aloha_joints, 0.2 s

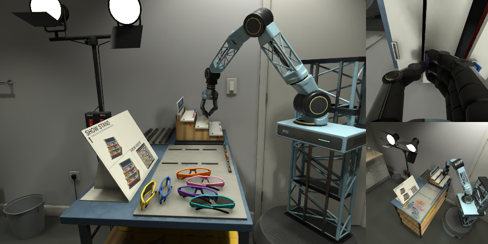R joints 29 31 -51 110 32 42 -61, 291 -607 155, 1 -18 -98, 82 -56 12, 0, tips 0 -12 176, 30 9 178, 0 11 179, -30 10 178. Torso joints 443. Base. Camera 1227 709 452, -47 -85 -22, -87 49 -3
[0.500, 0.547, -0.882, 1.919, 0.566, 0.742, -1.056, 0.00, 0.000, -0.012, 0.176, 0.030, 0.009, 0.178, 0.000, 0.011, 0.179, -0.030, 0.010, 0.178, 0.443, 0.000, 0.000, 0.000]

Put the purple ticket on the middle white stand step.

[0.502, 0.554, -0.877, 1.913, 0.570, 0.742, -1.055, 0.00, 0.000, -0.005, 0.173, 0.030, 0.006, 0.177, 0.000, 0.006, 0.177, -0.030, 0.007, 0.177, 0.443, 0.000, 0.000, 0.000]
